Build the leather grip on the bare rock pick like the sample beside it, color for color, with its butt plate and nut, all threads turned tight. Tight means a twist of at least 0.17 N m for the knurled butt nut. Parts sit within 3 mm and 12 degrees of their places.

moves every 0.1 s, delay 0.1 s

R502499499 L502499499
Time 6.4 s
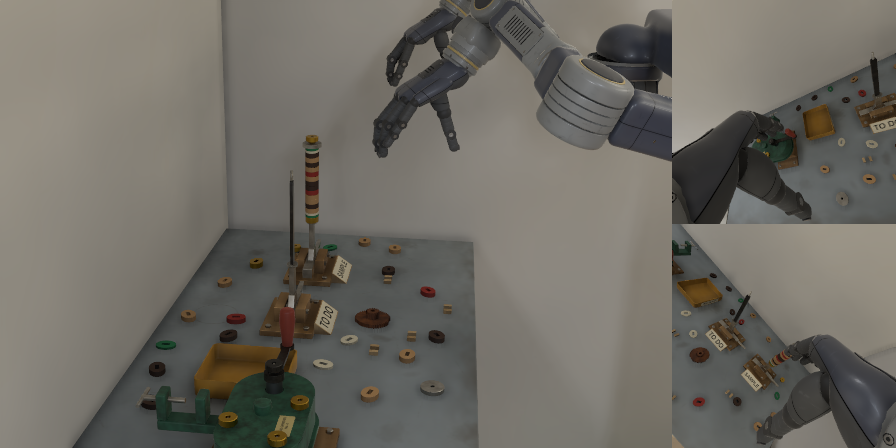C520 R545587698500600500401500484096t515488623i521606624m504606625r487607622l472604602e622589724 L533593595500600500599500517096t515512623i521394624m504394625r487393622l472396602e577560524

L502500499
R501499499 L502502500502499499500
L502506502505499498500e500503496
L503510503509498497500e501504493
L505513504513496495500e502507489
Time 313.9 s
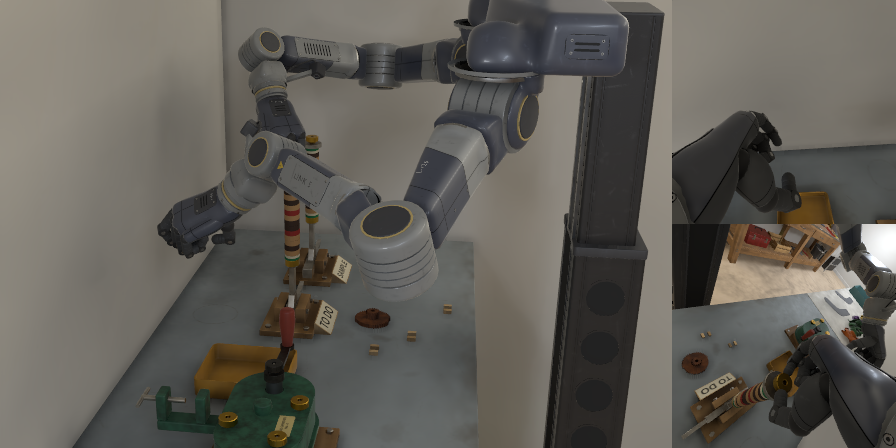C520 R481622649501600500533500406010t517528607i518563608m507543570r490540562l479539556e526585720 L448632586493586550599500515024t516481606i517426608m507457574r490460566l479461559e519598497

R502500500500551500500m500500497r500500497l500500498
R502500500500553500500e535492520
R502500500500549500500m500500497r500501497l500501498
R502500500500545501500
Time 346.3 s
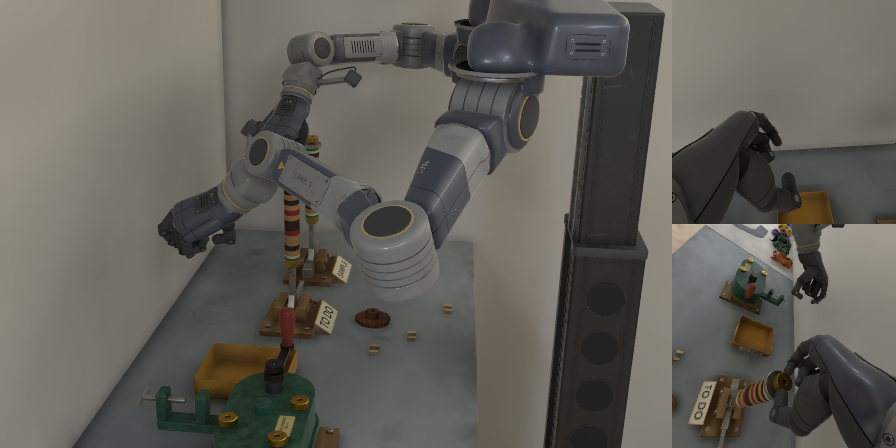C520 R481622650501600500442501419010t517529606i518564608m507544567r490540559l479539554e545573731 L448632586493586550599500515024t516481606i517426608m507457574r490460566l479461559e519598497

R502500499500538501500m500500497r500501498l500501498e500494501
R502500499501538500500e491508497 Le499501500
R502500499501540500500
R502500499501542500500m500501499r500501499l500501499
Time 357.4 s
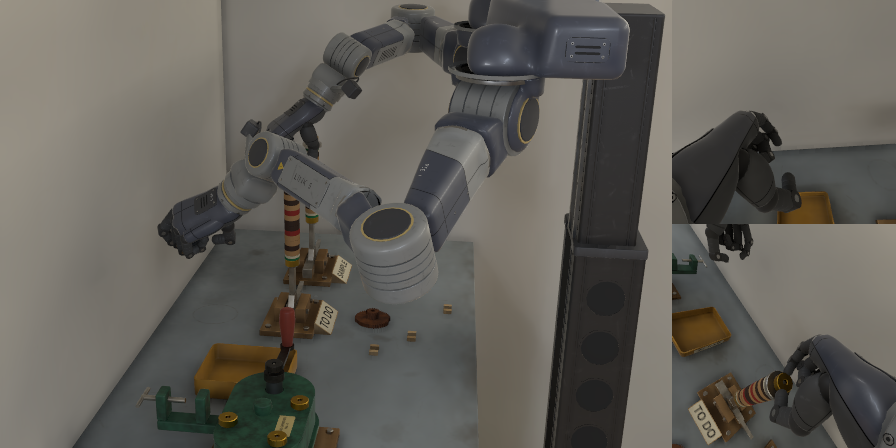C520 R481623650501600499402501482010t516529607i518564608m506544563r490542557l478541552e538567728 L448632586493586550599500515024t516481606i517426608m507457574r490460566l479461559e518599497

R502500499501549500500m500501499r500501499e447494467
R502500499501551500500
R502500499501550500500t501503499i501494497e451491455
R502500499502534500500t500501499i500497499e468486467
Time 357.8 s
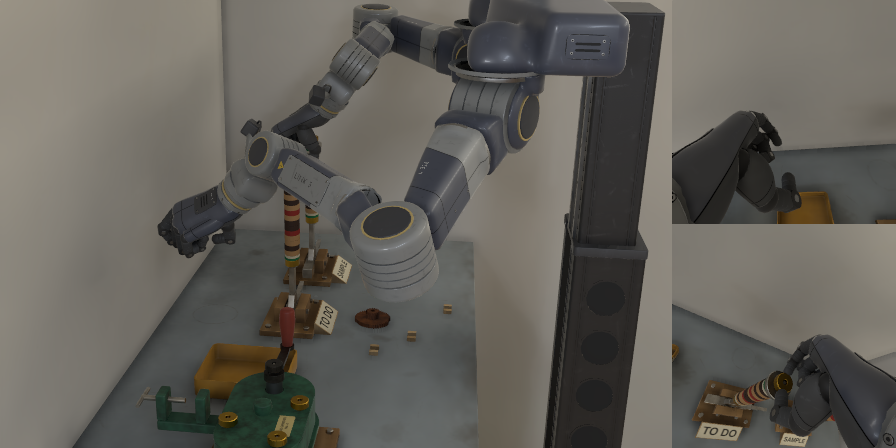C520 R482623650500600498416501554011t516529607i518564608m506545563r490542556l478541551e517564713 L448632586493586550599500515024t516481606i517426608m507457574r490460566l479461559e519599497

R502499499502514500500t500499500i500501500m500499501r500499500
Rt500498500i500502500
Rt500496501i500503500
Rt500496501
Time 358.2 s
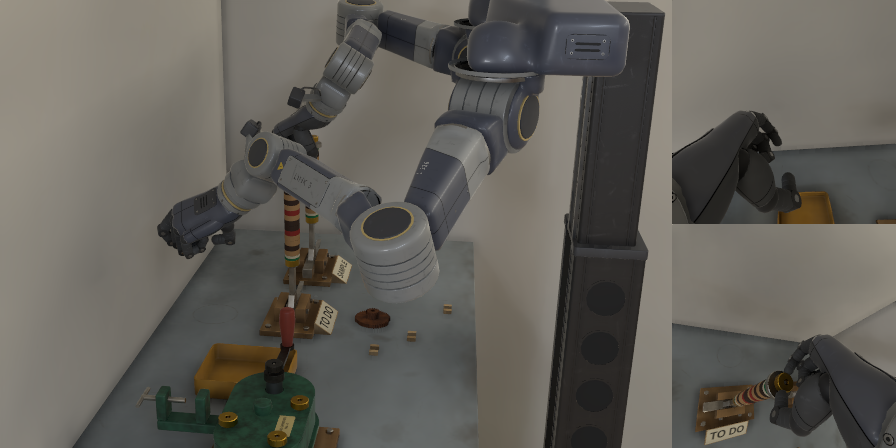C520 R482622650500600500423500564013t516527607i517566608m506544563r490541556l478541551e514562710 L448632586493586550599500515024t516481606i517426608m507457574r490460566l479461559e519599497

Rt500498500i500502500
Rm500500503r500499502l500499501
R501500501500499499500t501501499i500501499m500500506r500499506l500499503
R500500501500483499500m500499507r500500505
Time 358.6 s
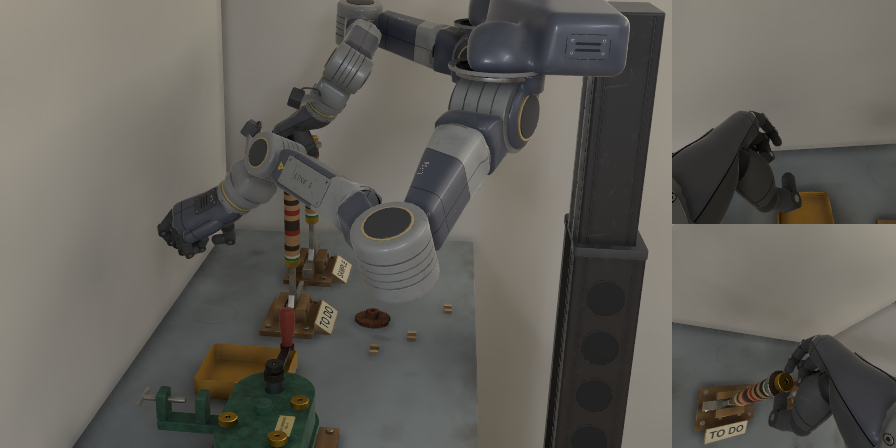C520 R482623650501600500422500563017t516525607i517568608m506544566r490540559l478540553e514562710 L448632586493586550599500515024t516481606i517426608m507457574r490460566l479461559e519599497

R500500501499462500500m500500506r500500503l501499506e534496532
R501499501499451501500m500500505r500500502
R501499501499449501500e553500538
R501499500499453500500r500500502l500500502
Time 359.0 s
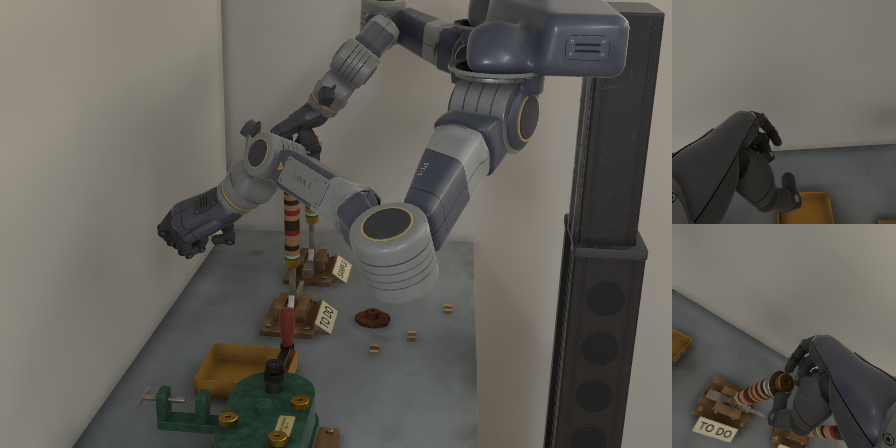C520 R482623650501600500400501503016t517525606i517569607m506543574r490540563l479539558e532561724 L448632586493586550599500515024t516481606i517426608m507457574r490460566l479461559e519599497

R500499500500457500500r500500502e538494519
R499499499499460501500
R499499499499463501500r500500502
R500499499499465501500
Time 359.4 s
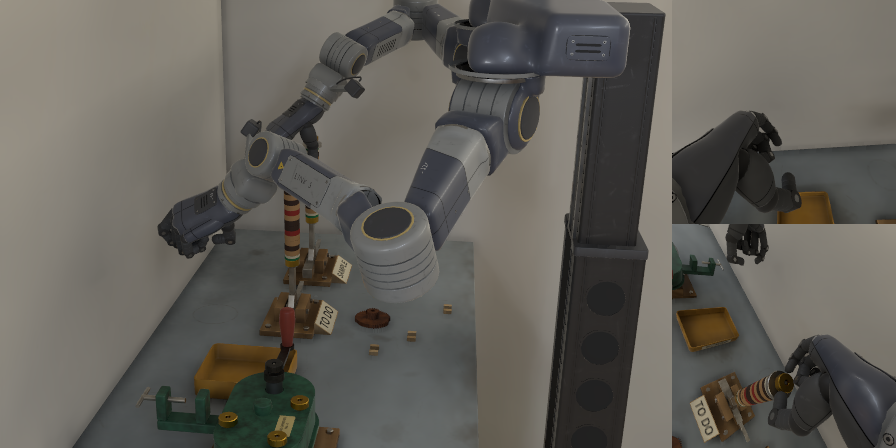C520 R481623650501600501417501445016t517525606i517569607m506544574r490540565l478539559e544561730 L448632586493586550599500515024t516481606i517426608m507457574r490460566l479461559e519599497

R500499500499464500500e501528503
R500499500499460500500e493547499
R501501499500457500500
R502501498500454500500
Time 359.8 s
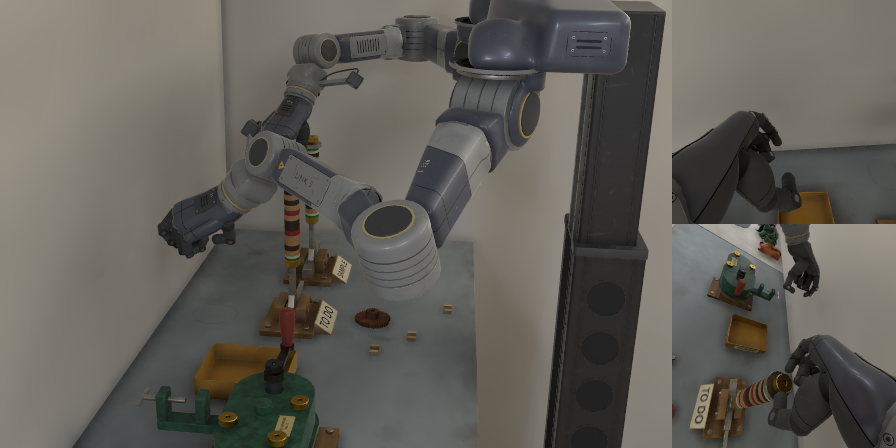C520 R481623650501600500461500408016t517525606i517569607m506544574r490540566l478539559e542577730 L448633586493586550599500515024t516481606i517426608m507457574r490460566l479461559e519599497

R501499498500451501500
R502499498500449501500e463508478
R502499499500451500500
R502499499500468500500
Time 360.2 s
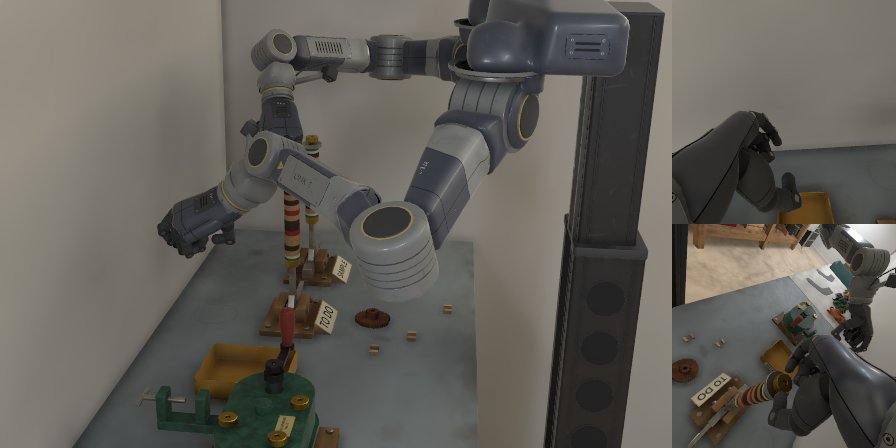C520 R481623649501600500525500403016t517525606i517569607m506544574r490540566l478539559e531581724 L448632586493586550599500515024t516481606i517426608m507457574r490460566l479461559e519599497

R502500499500488500500
hold
Ri500497500
Ri500495500
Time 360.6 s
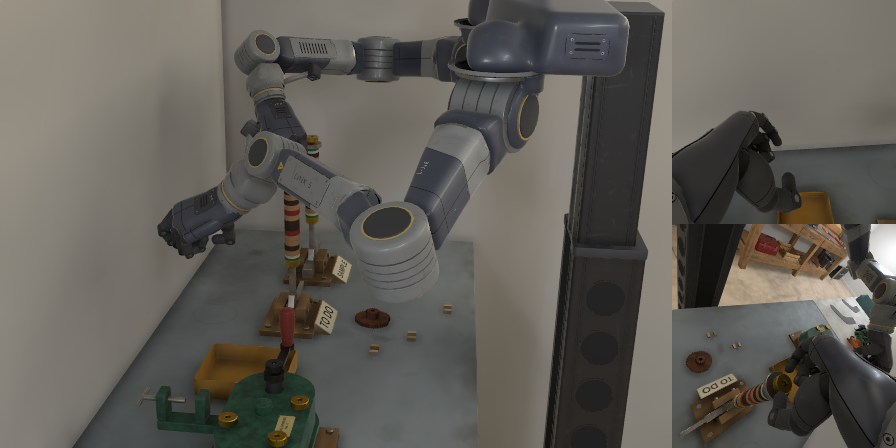C520 R481623649501600500544499410016t517525606i517568607m506544574r490540566l478539559e524581719 L448632586493586550599500515024t516481606i517426608m507457574r490460566l479461559e519599497

hold
Ri500495500
Ri501495500
Ri501495500
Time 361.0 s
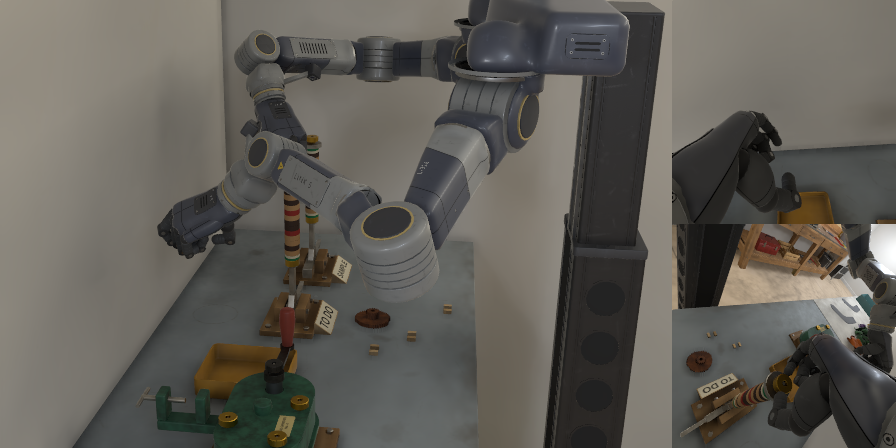C520 R481623649501600500544499410013t517525606i518563608m506544574r490540566l478539559e524581719 L448632586493586550599500515024t516481606i517426608m507457574r490460566l479461559e519599497

Rt500502499i500499499
Rt500505499i500498498m500500498r500500498l501500499
Rt501507498i501496497m500500497r500500497l501500497
R501499500i501495497m500500497
R501499500500502500500t500505498i501494497m500500497r500500497l500500497e500496501
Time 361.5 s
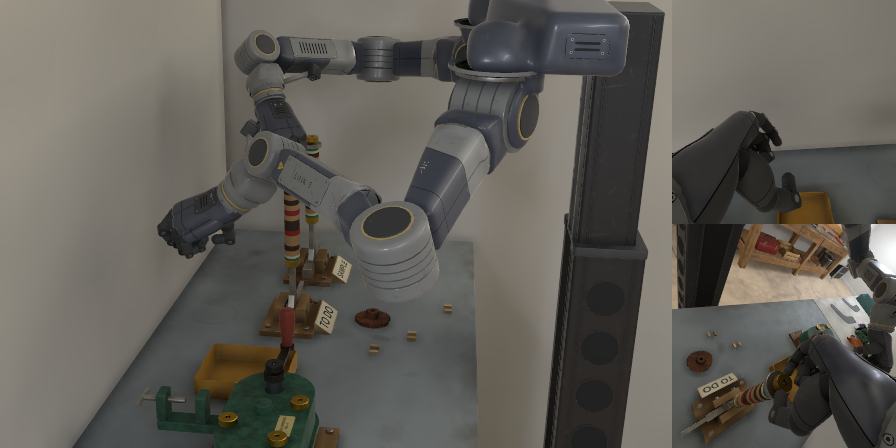C520 R481623649501600500543500410011t517528607i518563608m506544572r491540564l479540557e524581719 L448632586493586550599500515024t516481606i517426608m507457574r490460566l479461559e519599497

R501500500500519500500t500504498m500500497r499500497e514498511
R501500500500539501500m500500497l500500498
R501500501500549501500m500500497r500500497l501501498e537497523
R502500501500551500500
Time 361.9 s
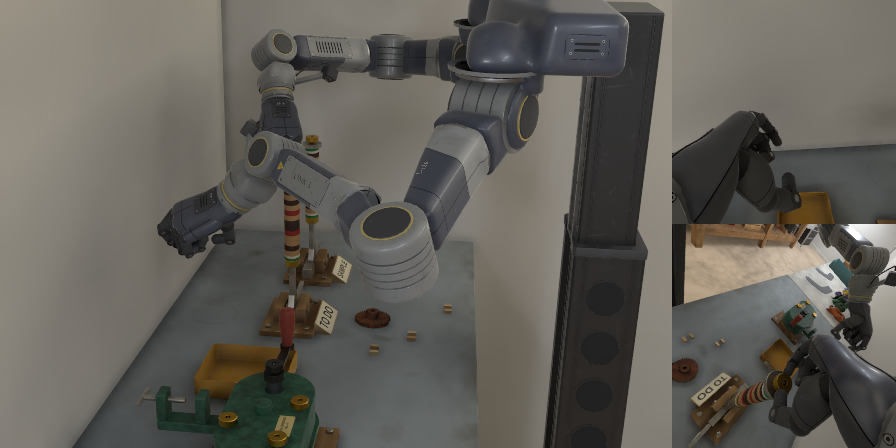C520 R481623650500600500496500400010t517528607i518563608m506544567r490540560l479540554e535580727 L448632587493586550599500515024t516481606i517426608m507457574r490460566l479461559e519599497

R502500500500547500500m500500497r500501497l500501498
R501500500500543500500e519477509
R502500500500541500500
R502500499500539500500m500501498r500501499l500501498e503484501
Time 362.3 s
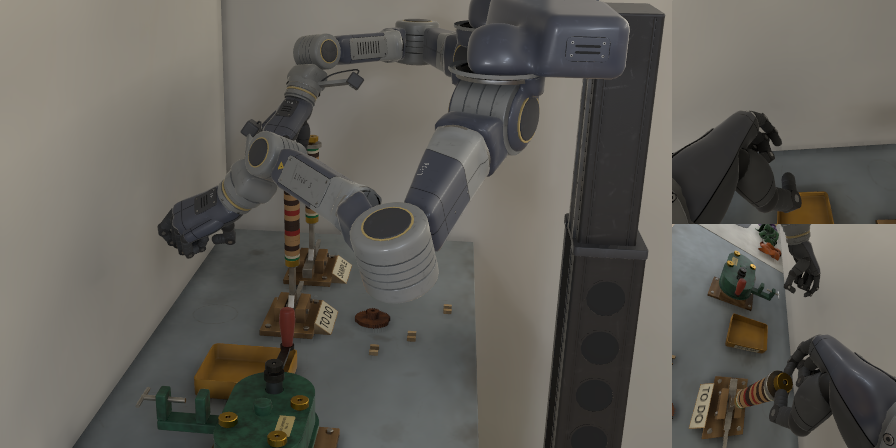C520 R481623650501600500434500425010t517528607i518564608m506544565r490541557l478541552e545571732 L448632586493586550599500515024t516481606i517426608m507457574r490460566l479461559e518599497

R502500499501538500500e494505498 Le500497501
R502500500501539500500
R502500499500541500500r499501499
R502500499501544500500
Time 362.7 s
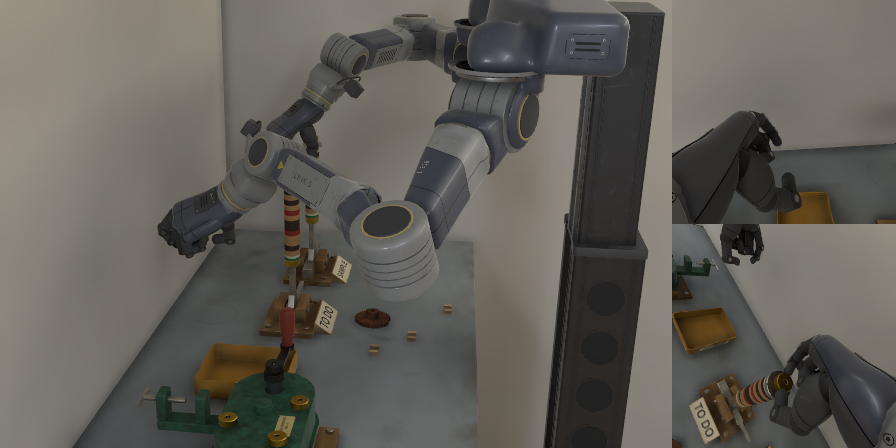C520 R481623650501600499406501467011t517529607i518564608m506545563r490542557l478542551e543572731 L448632587493586550599500515024t516481606i517426608m507457574r490460566l479461559e519598497

R502500499501548500500
R502500499501550500500e445498463
R502500499501551499500e447490456
R502500499502544500500e458477461
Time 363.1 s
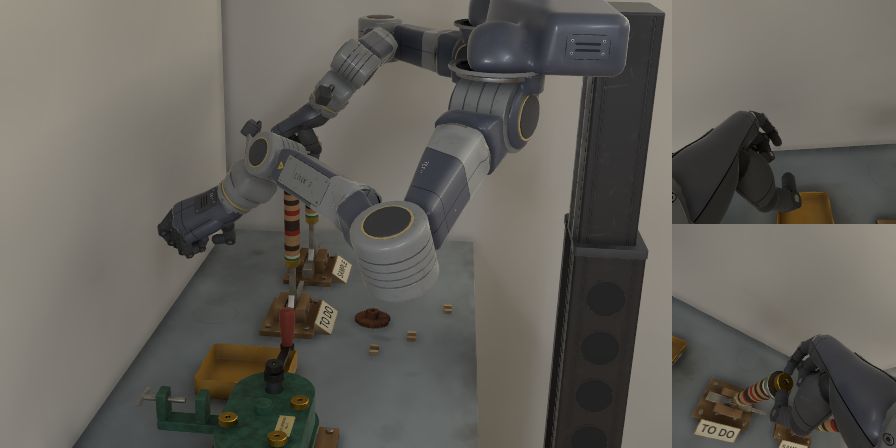C520 R482623650501600498411501546011t516529606i518564608m506545563r490542556l478542551e519569716 L448632586493586550599500515024t516481606i517426608m507457574r490460566l479461559e519599497

R502499499502524500500
hold
hold
Rt502502499i501494498
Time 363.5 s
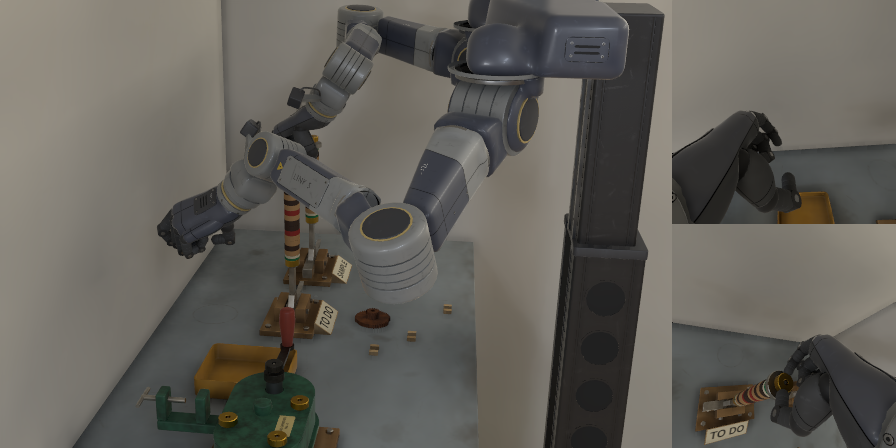C520 R482623650500600499423500563011t516529606i518564608m506545563r490542556l478542551e514565710 L448632586493586550599500515024t516481606i517426608m507457574r490460566l479461559e518599497

Rt501501499i501497499
Rt500499500i500501500
Rt500498500i500502500
Rt499496500i499503500
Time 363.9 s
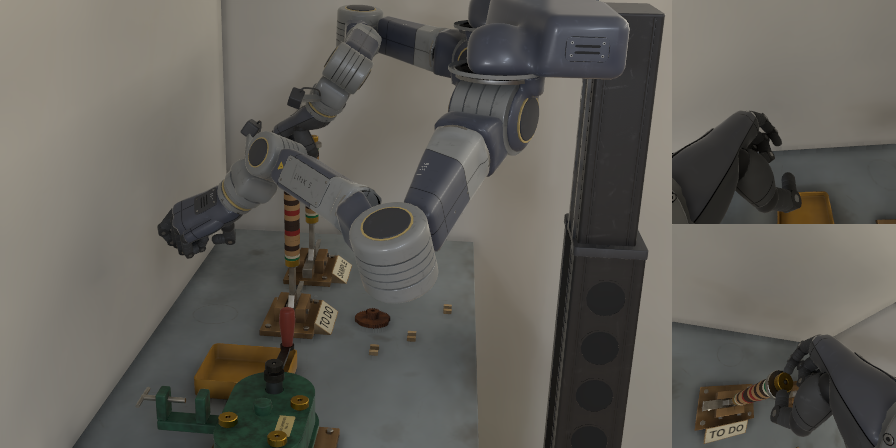C520 R482623650500600500423500563012t516528606i518565608m506545563r490542556l478542551e514565710 L448632586493586550599500515024t516481606i517426608m507457574r490460566l479461559e519599497

hold
Rt500499500
Rt501500500i500501500m500499504r500498502l500499501
R501500501500499500500m500500506r500498506l501498505
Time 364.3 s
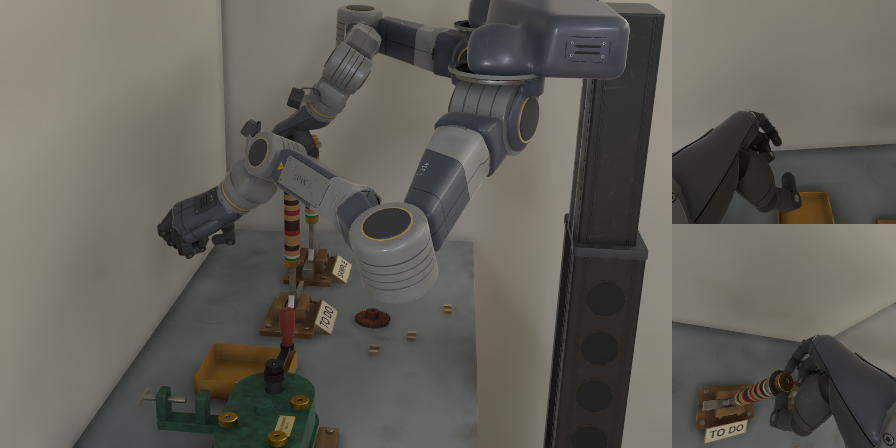C520 R482623650501600500423500563016t515525606i517568608m506544564r490542557l478542551e514565710 L448632586493586550599500515024t516481606i517426608m507457574r490460566l479461559e519599497

R500500501500483500500t501500500m500500506l500499504e514496516
R500500500500462500500t501500500m500500506l501498504e532493531
R501499501499450500500m500499505r500500502l501498503
R502499501499448500500r500500502l501499503e554502539
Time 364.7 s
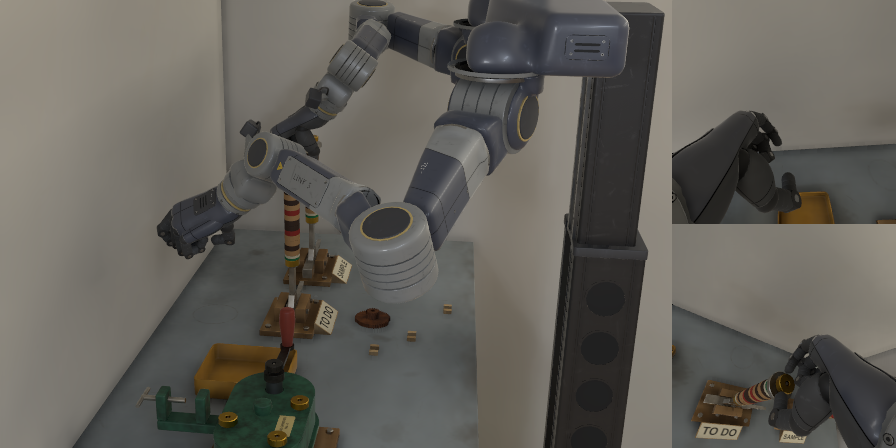C520 R481623650502600500402502521016t517525606i517568608m506544572r490540562l479539556e526564721 L448632586493586550599500515024t516481606i517426608m507457574r490460566l479461559e519599497

R501498501499452501500m500500502r500500502e550499530
R500499500499457501500r500500502e539494519
R499499499499464501500r500500502l500500501
R499498499499479501500l500500501
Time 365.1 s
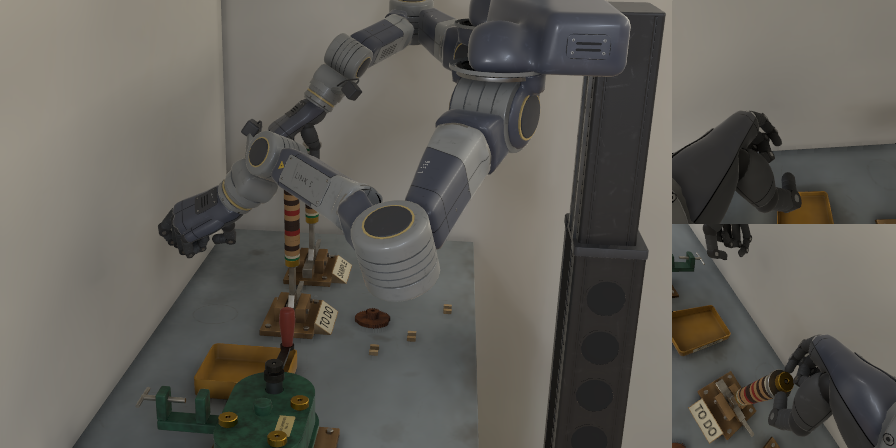C520 R481623650501600501410501457016t517525606i517568608m506544574r490540565l479539558e543562730 L448632586493586550599500515024t516481606i517426608m507457574r490460566l479461559e519598497

Rl500500501
hold
Rt501505500i501495500
hold
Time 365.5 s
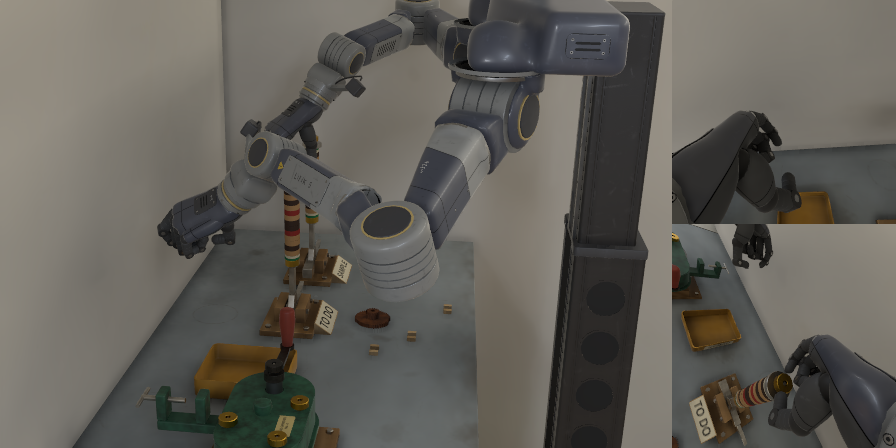C520 R481623650500600500412500452015t517526607i517567608m506544574r490540566l478539559e544563731 L448632586493586550599500515024t516481606i517426608m507457574r490460566l479461559e519598497

Ri501495500
Rt500499499i500499499
Rt501508496i501491495m500500499r500500499l501501499
Rt502517492i503483490m500500497r500500497l501500497
R501500499500502500500t502522489i504480487l501500497
R502500499500512500500i504480488m500500497r500500497l501500497e493494497
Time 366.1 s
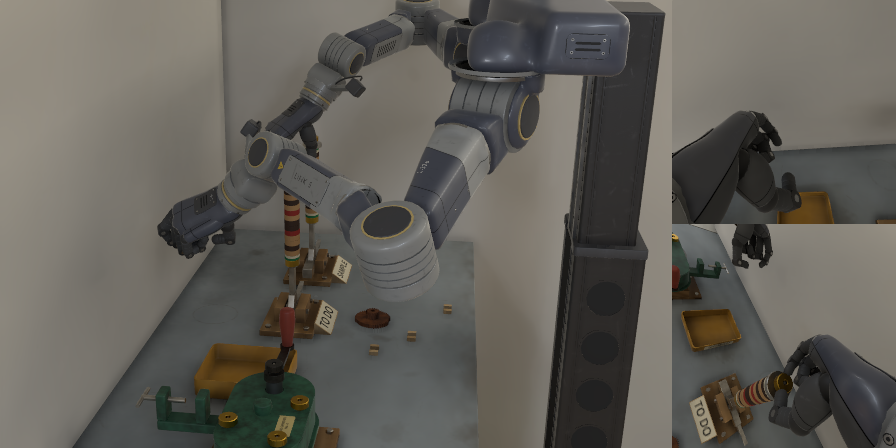C520 R481623650501600500412500452011t517528606i518563607m506544573r490540565l479539558e544563731 L448632586493586550599500515024t516481606i517426608m507457574r490460566l479461559e519598497

R502500499500521500500t502523489i503478487m500500497r500500497l501500498
R501500500501525500500i504478487m500500497l500500498
R501500501501526500500t505522488m500500497r500500497l500500498
R501500501500526500500e475496485
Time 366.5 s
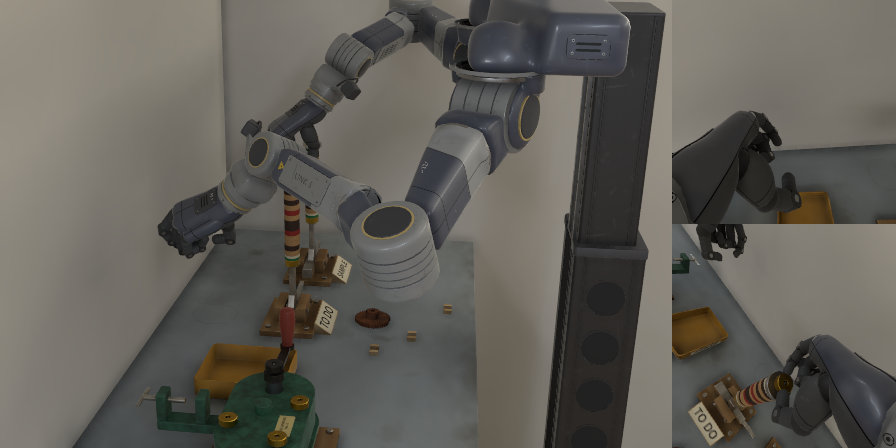C520 R481622650501600500402501481010t514529607i519564608m506544568r490540561l479539555e537561727 L448632586493586550599500515024t516481606i517426608m507457574r490460566l479461559e519598497

R501500501500526500500i504478486m500500497r500501497l500501498
R502500501500526500500
R502500501500527500500m500500497r500501498
R502500501501527500500m500501498r500501499l500501499e471500478
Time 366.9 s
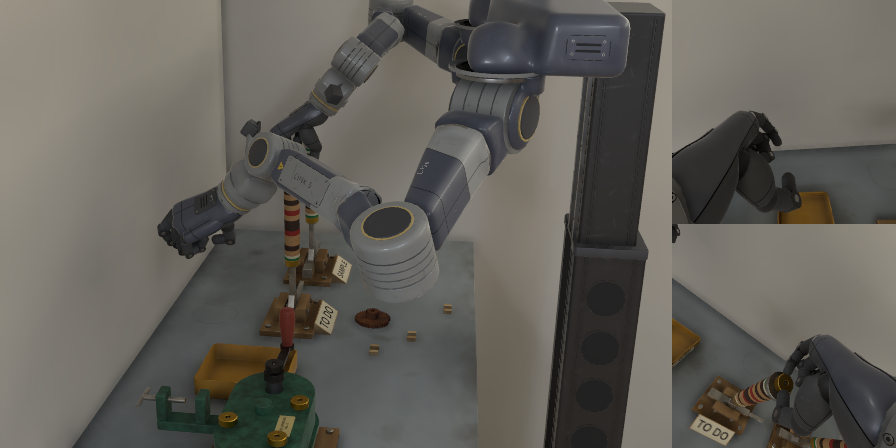C520 R481622650500600500402500520010t514529607i518564608m506544565r490541558l479540552e525561720 L448632586493586550599500515024t516481606i517426608m507457574r490460566l479461559e519598497

R502500501501524500500
R502500501500514500500
Rt509522487m500501499r500501499l500501499
hold
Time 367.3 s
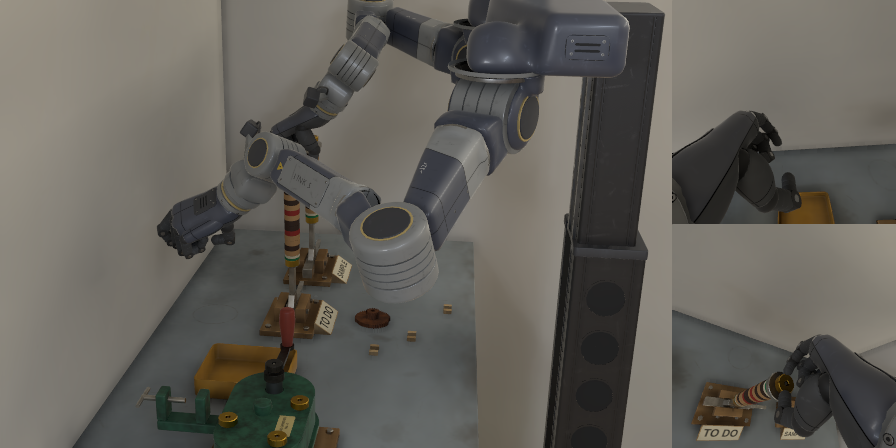C520 R481622650500600500411500545010t511529607i518564608m506545563r490542557l478541551e519561715 L447632586493586550599500515024t516481606i517426608m507457574r490460566l479461559e519598497

hold
R502499501500500500500
hold
Rt511522487r499501500
hold
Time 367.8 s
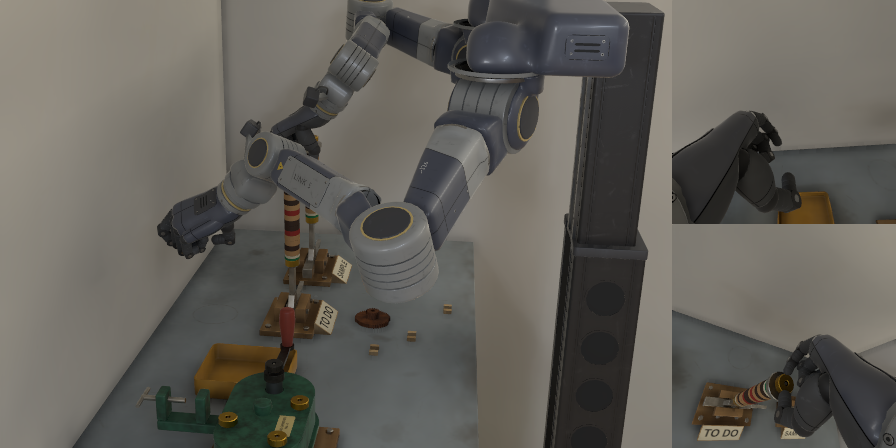C520 R481622650500600500411500545010t512529607i518564608m506546563r490542556l478542551e519561715 L448632586493586550599500515024t516481606i517426608m507457574r490460566l479461559e519598497

R502499501500500500500
hold
hold
hold
R502499500500500500500
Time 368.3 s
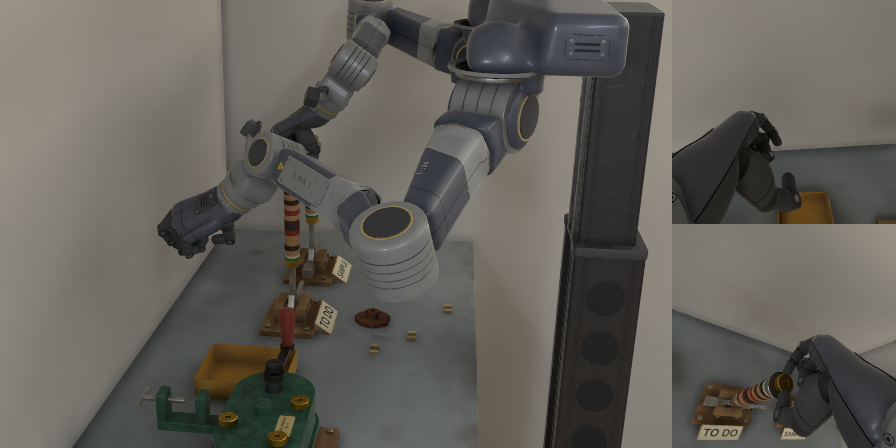C520 R482622650500600500410500544011t513529607i518564608m506546563r489543556l478542551e519561715 L448632586493586550599500515024t516481606i517426608m507457574r490460566l479461559e519598497

hold
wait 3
Rt506512494i502488494
Rt500499500i500499500
Rt500498500i500501500
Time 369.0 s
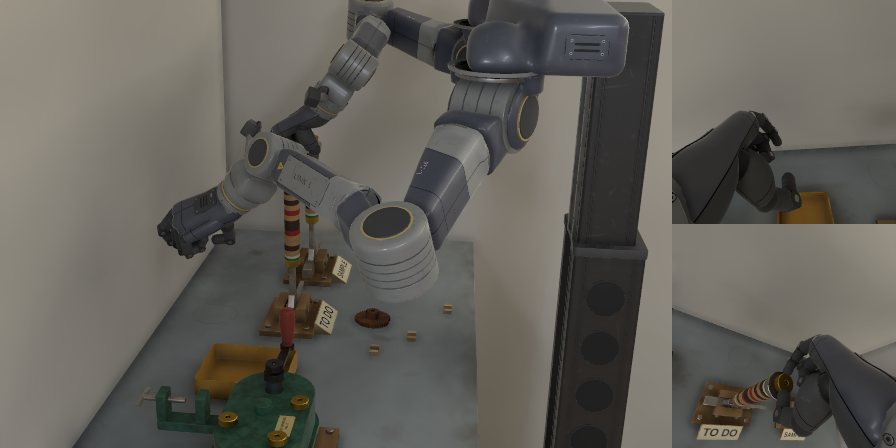C520 R482622650500600500410500543011t514529607i519564609m506546563r489543556l478542551e519561715 L448632586493586550599500515024t516481606i517426608m507457574r490460566l479461559e519598497

R501500500t499497501i499503500
Rt499496500i499504500
hold
Rt501499499i500502499m500499503r500499502l500499501
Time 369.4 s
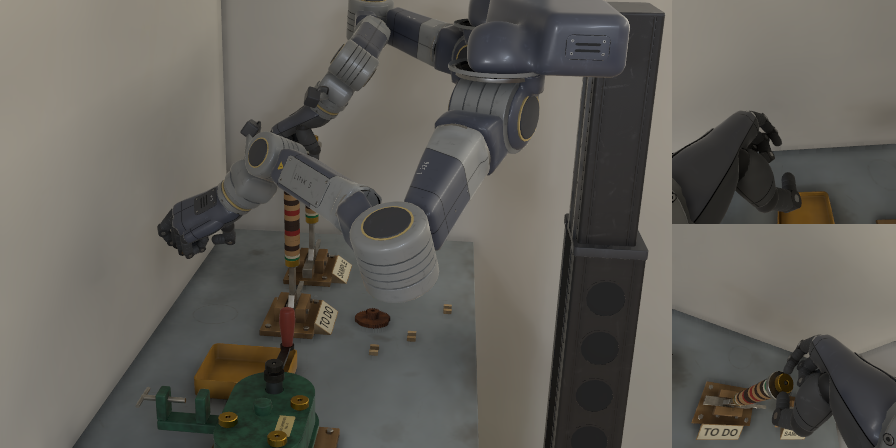C520 R482622650500600500410500544015t513526607i518567609m506546563r489543556l478542551e519561715 L448632586493586550599500515024t516481606i517426608m507457574r490460566l479461559e519598497

Rt503500500i500501499m500498507r500500504l501497503
Rm500498507r500499504l500499504
Rt502500500i499500500m500499507l501499503
Rt502500500m500500505r501497504l501500505
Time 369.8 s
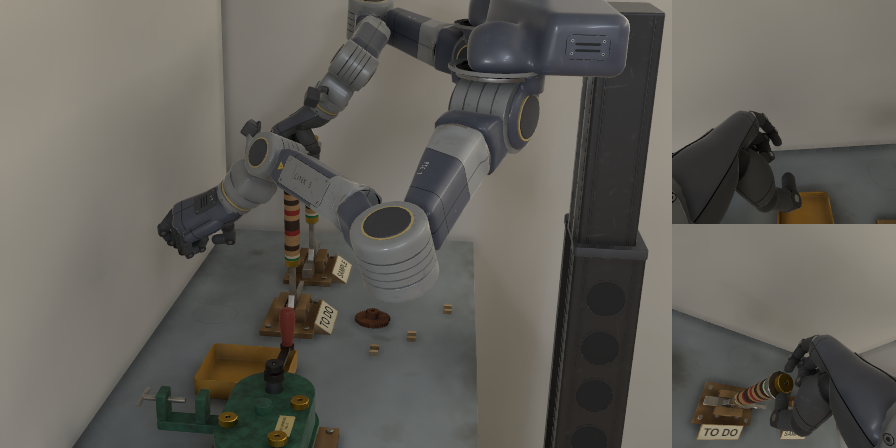C520 R482622650500600500410500544016t515525607i518569608m506543570r490542560l478540554e519561715 L448632586493586550599500515024t516481606i517426608m507457574r490460566l479461559e519598497

Rr501498504
Rr500499504l500500504
R501500501500493500500m500500501
R501500501500478500500r500500502
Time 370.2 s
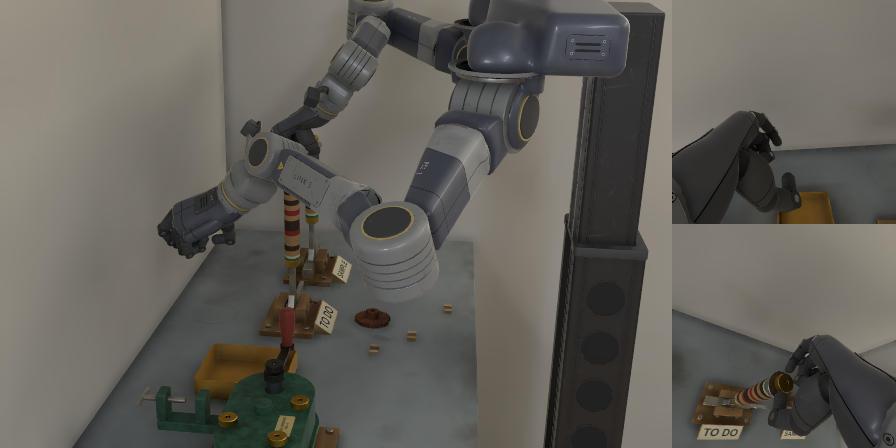C520 R482622650500600500409500543017t517525607i517569608m506543574r490540565l478539559e520561716 L448632586493586550599500515024t516481606i517426608m507457574r490460566l479461559e519598497

R501501501499466500500e536501527
R501500501499462500500
R501499501500470500500
R501499500500486501500
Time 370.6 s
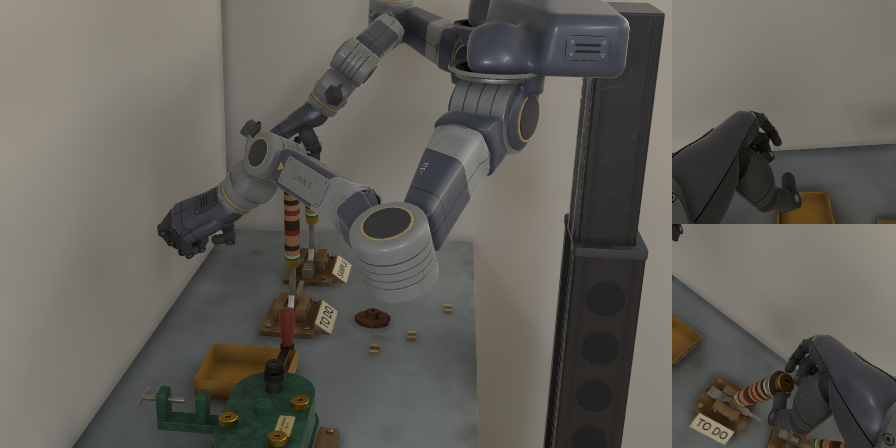C520 R482623650501600500400501496017t517525607i517569608m506543574r490540566l478539560e535562726 L448632586493586550599500515024t516481606i517426608m507457574r490460566l479461559e519599497

hold
R500500499499499500500
Rt501505500i501495500
hold
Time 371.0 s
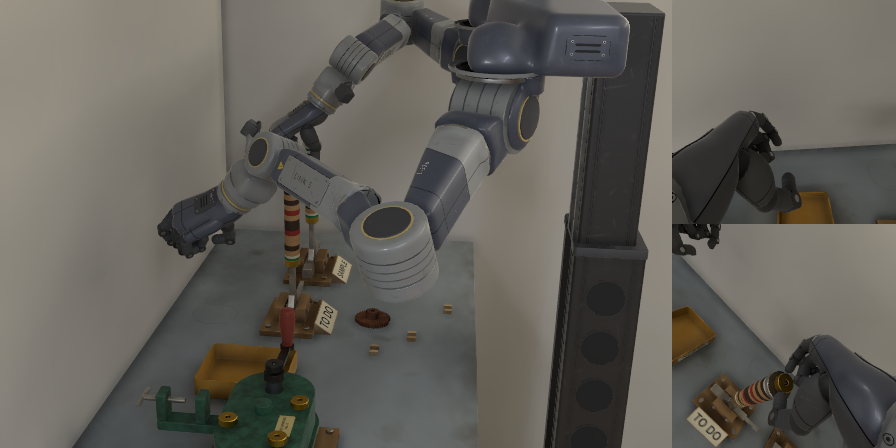C520 R481623650500600500401500488016t517525607i517569608m506543574r490540566l478539560e536562727 L447632586493586550599500515024t516481606i517426608m507457574r490460566l479461559e519599497

Rt500500499i501495500
Ri501495499
Rt500503498i501495498r500500499
Rt501513495i502488493m500500497r500500498l501500498
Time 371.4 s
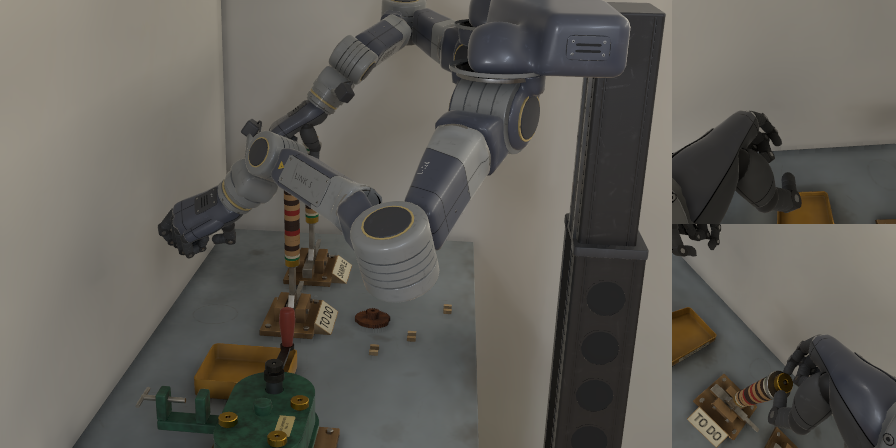C520 R481623650500600500401500488013t517526606i518564608m506543574r490540566l478539560e536562727 L448632586493586550599500515024t516481606i517426608m507457574r490460566l479461559e519599497

Rt502521491i503482489r500500497
R502499500t503522489i504480487m500500497r500500497l501500497
R502499500500505500500t503523488i504478486m500500497r500500497
R502499500500513500500m500500497r500500497l501500498e487495492
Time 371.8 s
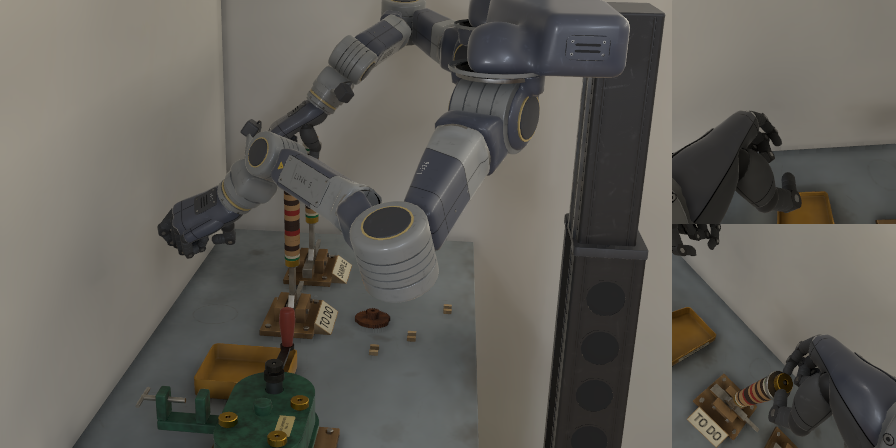C520 R481623650500600499401500489010t517528606i518563608m506543571r490540563l479539557e536563727 L448632586493586550599500515024t516481606i517426608m507457574r490460566l479461559e519599497

R502500500501518500500t503523488m500500497r500500497l500500498
R502500501501519500500m500500497r500500497l500500498
R502500501500520500500
R502500502500520500500t507522487m500500497r500501498l500501498
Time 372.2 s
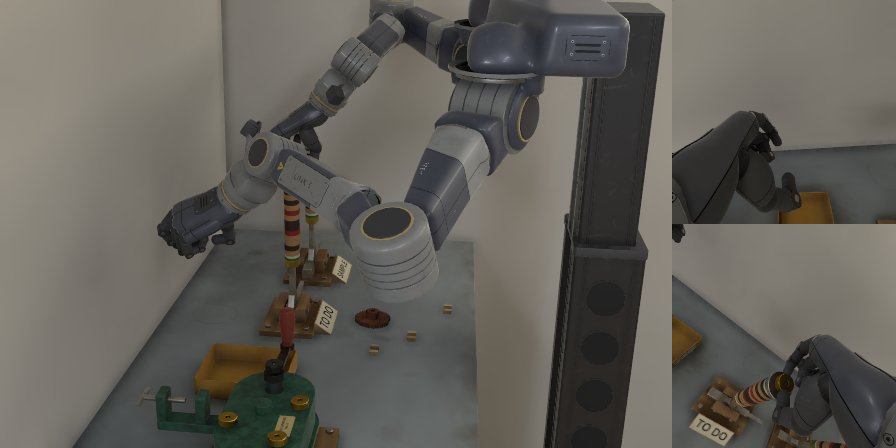C520 R481623650500600500401500515010t513529607i518563608m506543567r491540559l479540554e527561721 L448632586493586550599500515024t516481606i517426608m507457574r490460566l479461559e519599497

R502500502500520499500e480499485
R502500502500521499500
R503500502501516500500t510522487m500501498r499501498l500501498
R503500502501508500500
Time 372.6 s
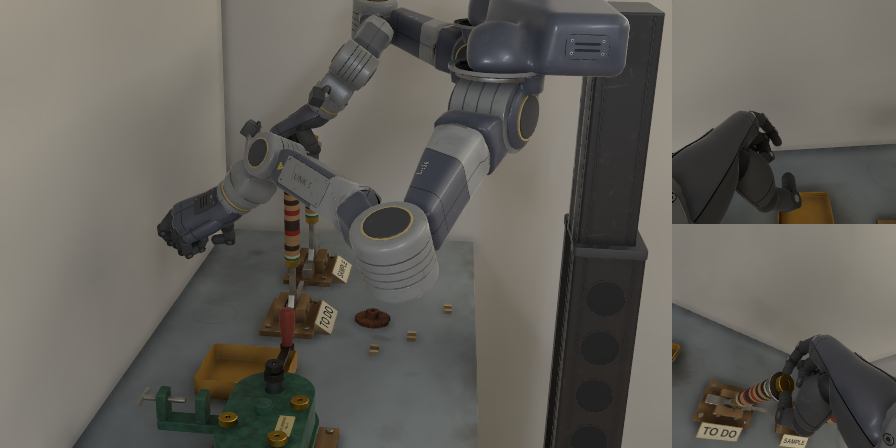C520 R481623650500600499408500540009t510529607i519563609m506543564r491540558l479541553e521561716 L448632586493586550599500515024t516481606i517426608m507457574r490460566l479461559e519598497

hold
Rt512522487m500501499r500502499
hold
R502499501500500500500
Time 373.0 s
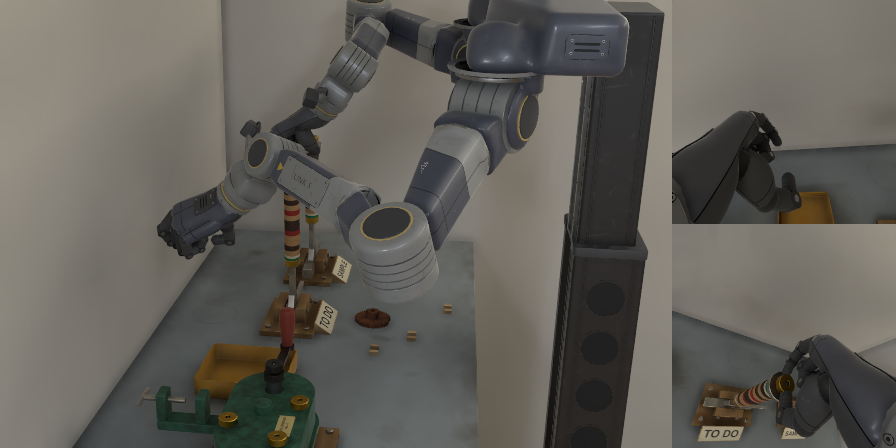C520 R481623650500600500411500545010t510530607i519564609m506545563r490542556l478541551e519562714 L447632586493586550599500515024t516481606i517426608m507457574r490460566l479461559e519598497

hold
Rt513523486
hold
R501499500500500500500
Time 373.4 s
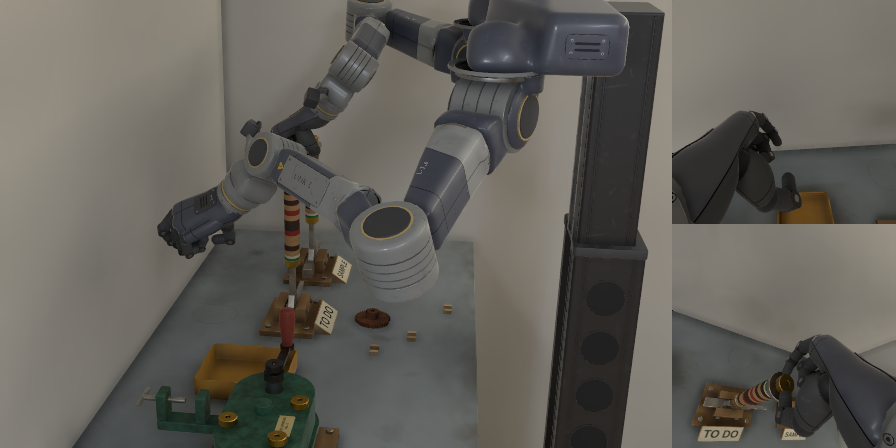C520 R481623650499600500410499544010t511530607i519564609m506545562r490543556l478541551e519562715 L448632586493586550599500515024t516481606i517426608m507457574r490460566l479461559e519598497

hold
hold
hold
Rt509517492i502483491
Rt503505498i500495498
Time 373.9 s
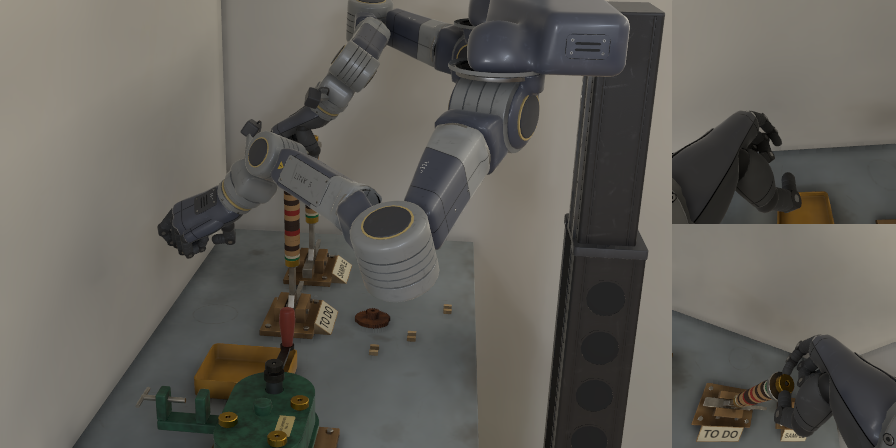C520 R481623650499600500410499543010t512529607i519564609m506545562r490543556l478541551e519562715 L448632586493586550599500515024t516481606i517426608m507457574r490460566l479461559e519598497

Rt499499500i499501500
R501500500t499497500i499503500
R501500500t500496500i500504500
Rt500496500i500504500
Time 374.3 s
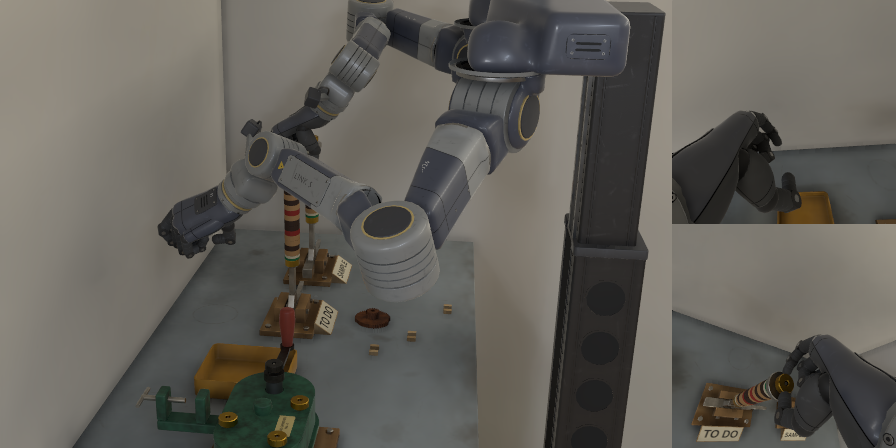C520 R481623650499600500410499544012t511528607i519565609m506545562r490543556l478541551e519562715 L448632586493586550599500515024t516481606i517426608m507457574r490460566l479461559e519598497

Rt500498500i499504500m500500501r500500501l500500501
Rt503500499i499502499m500499505r500499504l500500503
Rt504501499m500498507l500499503
Rt504501499i499499499m500498508r500498506l501498505
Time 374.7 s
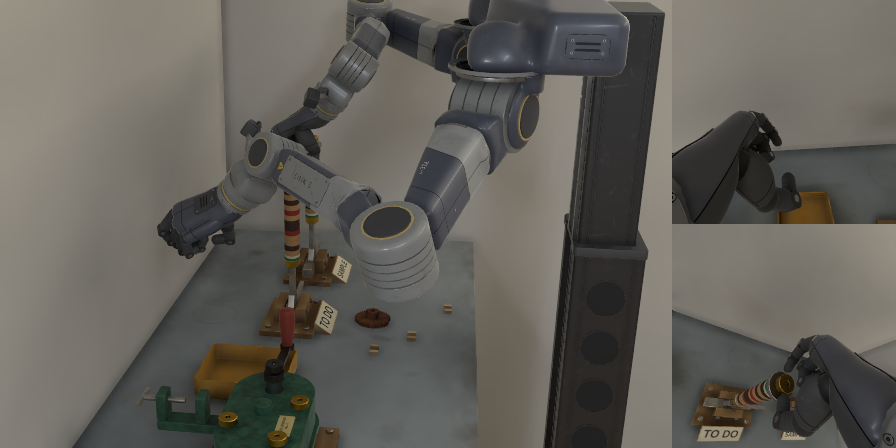C520 R481623650499600500410499544017t513525607i518570608m506544565r490542558l478541553e519562715 L448632586493586550599500515024t516481606i517426608m507457574r490460566l479461559e519598497

Rt503500500m500500506r500500504l500499503
Rm500500504r500500504l500500503
Rt501500500m500500503r500500502l500500502
R501499500500498500500r500500502
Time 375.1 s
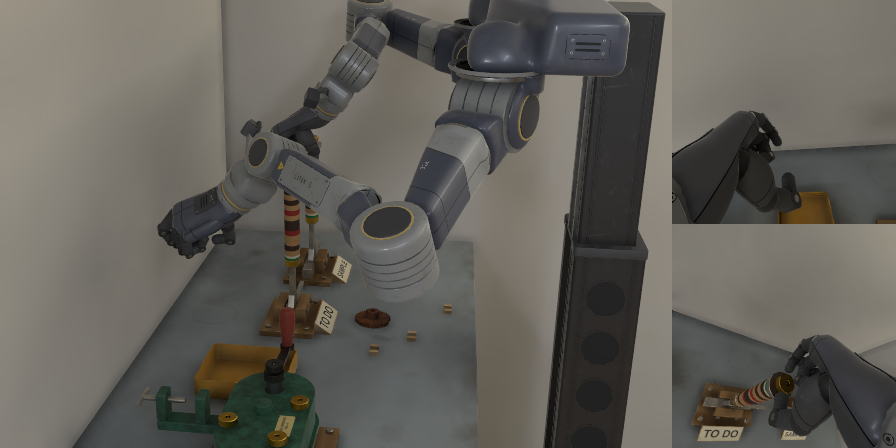C520 R481623650500600500410499544016t517525606i517569608m506543573r490541564l478540557e519562715 L448632586493586550599500515024t516481606i517426608m507457574r490460566l479461559e519598497

R501500501500486499500r500500502
R502500503500473499500r500499501l501500501
R502500503499467500500r500499501e538499528
R501499502499469501500
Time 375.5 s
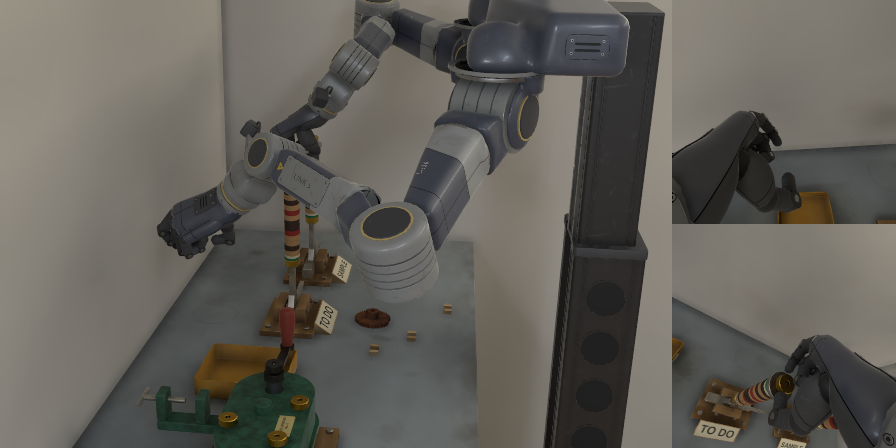C520 R481623650501600500402501518016t517525606i517569608m506543574r490541566l479540559e529562723 L448632586493586550599500515024t516481606i517426608m507457574r490460566l479461559e519598497

R501499501500482501500l500499501
R501499499500494500500
hold
Rt501505500i500495500
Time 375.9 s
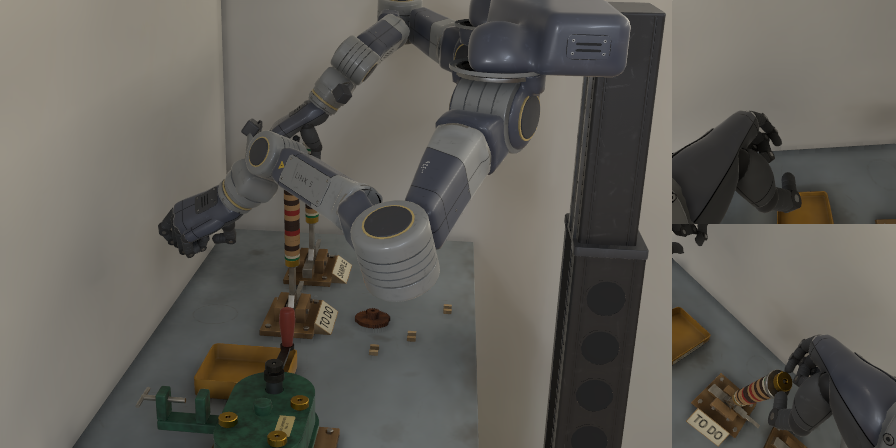C520 R482623650500600500400500495016t517525606i517569608m506543574r490540566l479539560e534562726 L448632586493586550599500515024t516481606i517426608m507457574r490460566l479461559e519598497

hold
Ri500495500
Rt500498500i500499500
Rt501507497i502491496m500500498r500500499l500501498
